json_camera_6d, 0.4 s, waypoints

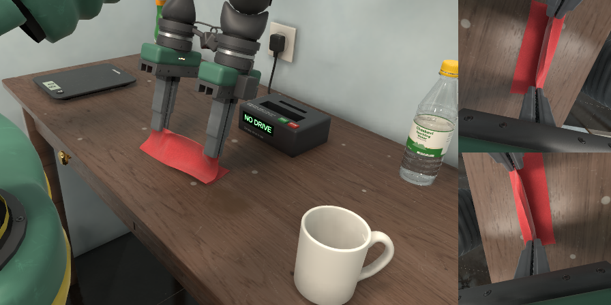R -26 -6 699, -23 93 29, 60 -11 79, 2. L -132 -55 773, -22 93 29, -60 11 -79, 2. Base. Camera 405, 4 -86 -51
{"right": {"position": [-0.026, -0.006, 0.699], "rotation": [-0.767, -0.356, 0.534, 0.601, -0.106, 0.792], "gripper": 0.002}, "left": {"position": [-0.132, -0.055, 0.773], "rotation": [0.767, 0.352, -0.537, -0.602, 0.107, -0.791], "gripper": 0.002}, "base": [0.000, 0.000, 0.000]}

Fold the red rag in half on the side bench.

{"right": {"position": [-0.011, 0.011, 0.730], "rotation": [-0.767, -0.356, 0.534, 0.578, -0.024, 0.815], "gripper": 0.024}, "left": {"position": [-0.117, -0.038, 0.804], "rotation": [0.767, 0.352, -0.536, -0.581, 0.027, -0.813], "gripper": 0.024}, "base": [0.000, 0.000, 0.000]}
